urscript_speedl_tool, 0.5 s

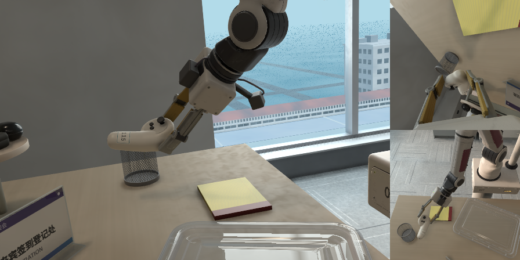R -70 188 737, -60 66 46, -4 55 -83, 65. Camera 325, -3 25 97, 99 10 0

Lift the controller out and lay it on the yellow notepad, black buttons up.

speedl(in_tool([0.116, 0.106, -0.052, 0.31, 0.50, 1.22]), a=5)
rq_move(157)
